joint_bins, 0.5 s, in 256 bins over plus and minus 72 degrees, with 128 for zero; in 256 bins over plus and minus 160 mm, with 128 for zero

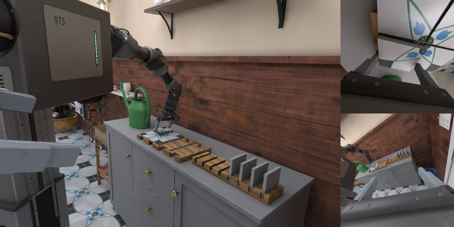R joints -28 62 52 132 -62 38 -97, 344 -347 435, 35 87 -34, 86 -44 -26, 110. L joints 47 81 -111 60 -46 6 -139, 124 807 61, -34 20 -92, -60 -80 5, 99. Torso joints 925. Base. Camera 536 -524 505, -26 94 -24, 96 27 2

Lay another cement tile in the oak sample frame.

128 128 128 128 128 128 128 255 125 125 127 124 132 130 129 207 128 128 128 128
